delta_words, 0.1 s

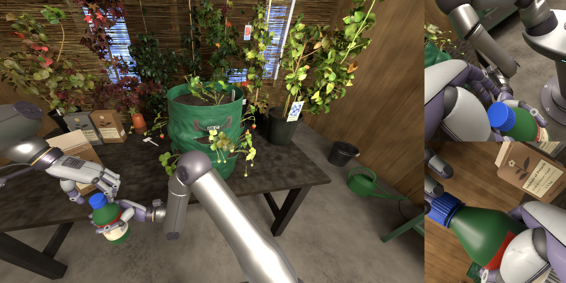R -383 512 234, -67 -18 -72, -73 -3 68, 41, tips 18 25 135, 26 87 137, 6 79 137, -15 82 133. L -358 408 263, -3 100 -7, -98 -5 -17, 70, tips 17 -8 137, 26 -94 138, 6 -95 138, -16 -95 134. Camera 660, 0 59 81, 100 0 0

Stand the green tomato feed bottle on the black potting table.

R right 0 tipaway 0 close 15t504531492i498479497m500492497r500494499 L up 12 open 1t500501500i500500500m500500500r500500500
